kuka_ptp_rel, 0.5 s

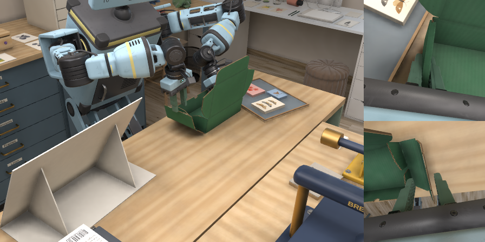R joints 132 26 -90 85 -75 91 -125, 551 -101 124, 0 13 -99, 8 -99 -13, 35. L joints 139 41 -119 125 50 -71 97, 541 189 28, 66 6 -75, 5 -100 -4, 9. Torso joints 384. Base. Camera 1446 -962 808, -61 60 -52, 70 72 0

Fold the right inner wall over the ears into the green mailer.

R: PTP_REL {A1 -4.72, A2 7.48, A3 0.02, A4 -2.46, A5 0.51, A6 -4.66, A7 -10.47}
L: PTP_REL {A1 0.00, A2 0.06, A3 -0.01, A4 0.02, A5 -0.03, A6 0.02, A7 -0.01}
L: GRIP(7.1)
